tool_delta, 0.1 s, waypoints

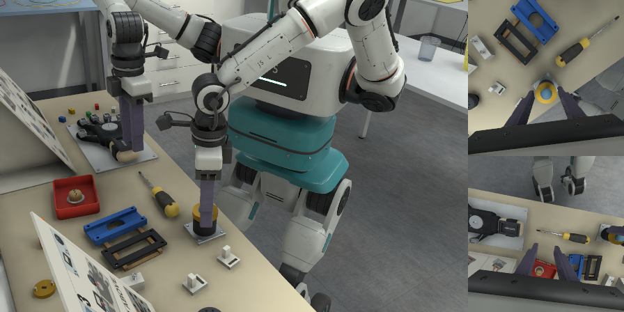R -200 493 861, 0 100 0, 58 0 -82, 42. L -21 556 701, 0 100 -1, -6 1 100, 62. Base. Camera 616, 3 52 86, 100 -7 0

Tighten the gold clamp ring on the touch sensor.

R500500500500499500500 L500501500500500500480 B500500500
